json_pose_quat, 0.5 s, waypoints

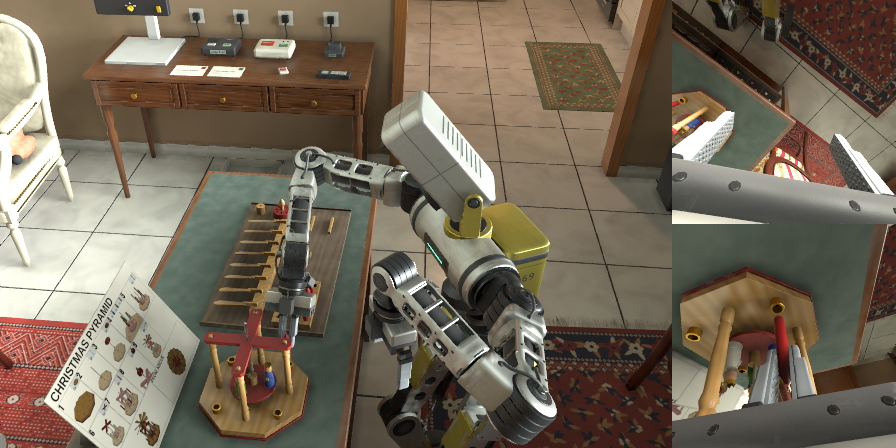R 440 -88 921, 27 43 -86, -85 53 0, 12. L 311 230 1150, 0 0 -100, 0 100 0, 110. Base. Camera 657 1003 2097, -24 -76 -60, -95 32 -2
{"right": {"position": [0.440, -0.088, 0.921], "rotation": [0.228, -0.468, 0.845, 0.126], "gripper": 0.012}, "left": {"position": [0.311, 0.230, 1.150], "rotation": [0.000, 0.000, 1.000, 0.000], "gripper": 0.110}, "base": [0.000, 0.000, 0.000]}

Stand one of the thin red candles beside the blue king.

{"right": {"position": [0.439, -0.089, 0.900], "rotation": [0.227, -0.469, 0.844, 0.127], "gripper": 0.000}, "left": {"rotation": [0.001, 0.000, 1.000, 0.000]}, "base": [-0.001, 0.000, 0.000]}
